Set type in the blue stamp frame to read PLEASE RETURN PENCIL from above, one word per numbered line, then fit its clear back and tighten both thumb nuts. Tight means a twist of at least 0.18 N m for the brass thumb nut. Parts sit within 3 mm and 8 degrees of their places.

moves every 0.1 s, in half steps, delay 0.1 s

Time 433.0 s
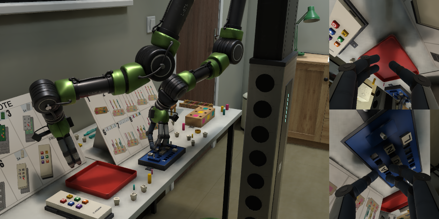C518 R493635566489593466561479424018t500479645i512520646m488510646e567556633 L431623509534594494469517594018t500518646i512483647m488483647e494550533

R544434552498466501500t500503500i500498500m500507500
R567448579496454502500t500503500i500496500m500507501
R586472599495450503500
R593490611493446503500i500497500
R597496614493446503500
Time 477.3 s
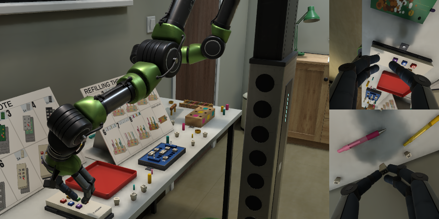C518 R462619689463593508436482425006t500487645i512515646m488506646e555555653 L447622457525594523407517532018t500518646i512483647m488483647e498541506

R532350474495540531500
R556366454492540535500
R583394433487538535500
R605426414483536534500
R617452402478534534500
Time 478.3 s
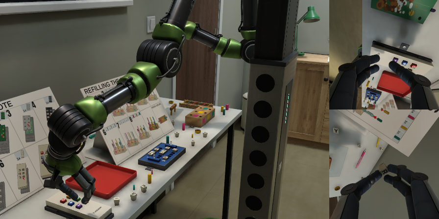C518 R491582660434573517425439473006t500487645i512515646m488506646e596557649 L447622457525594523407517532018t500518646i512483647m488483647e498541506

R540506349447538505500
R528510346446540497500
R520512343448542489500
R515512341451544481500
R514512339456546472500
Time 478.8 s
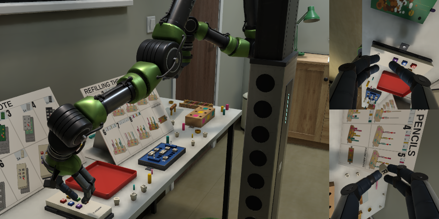C518 R499582629435575510427434517006t500487645i512515646m488506646e599556655 L447622457525594523407517532018t500518646i512483647m488483647e498541506

R514512339464546466500
R515512337471544461500 L503498501
R512512336480540456500
R512518336490536454500
R510530341500532452500
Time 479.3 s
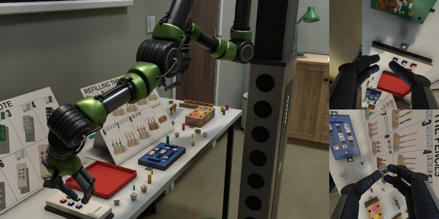C518 R501585595456589508427459554006t500487645i512515646m488506646e579558647 L447622457525594523407517532018t500518646i512483647m488483647e498541506

R511558356510530451500
R509592386519532451500
R507624420526534455500
R503646454526534461500
R503652479522530472500
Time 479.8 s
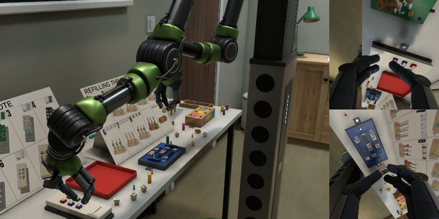C518 R503599568491597523431478569006t500487645i512515646m488506646e558553627 L447622457525594523407517532018t500518646i512483647m488483647e498541506

R504648494517522483500
R504624500509514491500
R503590503
R503556503500504500500
R503532501
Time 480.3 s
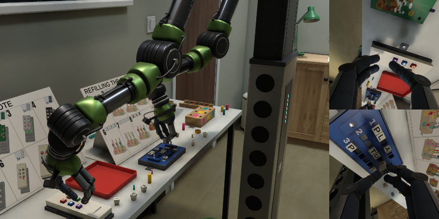C518 R503627566509593535439478576006t500487645i512515646m488506646e548547617 L447622457525594523407517532018t500518646i512483647m488483647e498541506

R503520501
hold
hold
hold
hold
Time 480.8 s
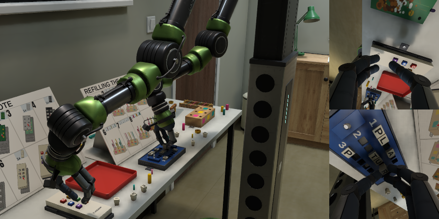C518 R503632566509594534439478576006t500487645i512515646m488506646e547546616 L447622457525594523407517532018t500518646i512483647m488483647e498541506

R503500501
R503504503499500498500
R505506502500502496500
R505508502500502496500
R503510501500502496500
R503512501
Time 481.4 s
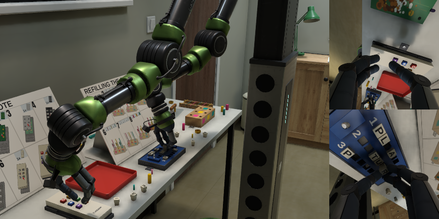C518 R504633566511593534440479577006t500487645i512515646m488506646e546546616 L447622457525594523407517532018t500518646i512483647m488483647e498541506

R503512501
R503512501
R503510501
hold
hold
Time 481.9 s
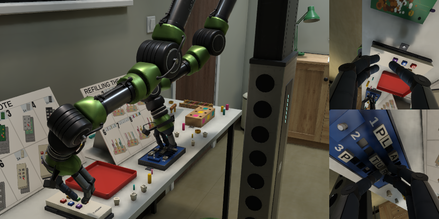C518 R504636566512593534440480577006t500487645i512515646m488506646e545544614 L447622457525594523407517532018t500518646i512483647m488483647e498541506

R503498501
hold
hold
hold
hold
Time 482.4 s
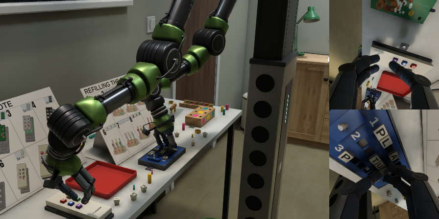C518 R504636566512593534440480577006t500487645i512515646m488506646e545544614 L447622457525594523407517532018t500518646i512483647m488483647e498541506

hold
hold
Ri500496499
Rt500501500i500498500
Rt500499500i500501500
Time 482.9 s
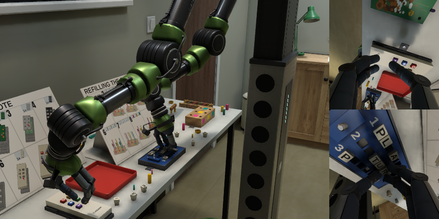C518 R504636566512593534440480577006t500487645i512515646m488506646e545544614 L447622457525594523407517532018t500518646i512483647m488483647e498541506

Rt500498500i500502500m500502500
Rt500497500i500503500m500504500
Rt500496500i500504500m500505500
Rt500497500i500502500m500506500
Ri500499500m500507501
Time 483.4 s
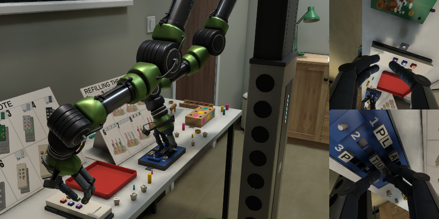C518 R504636566512593534440480577013t500484645i512518647m488509646e545544614 L447622457525594523407517532018t500518646i512483647m488483647e498541506

L503498503
R503490501t500499500 L514500516498488501500
R503478501m500502500 L527502534496472502500
R512456512498518501500 L542504553495454503500
R527438525494540505500m500501500 L552502564495444504500
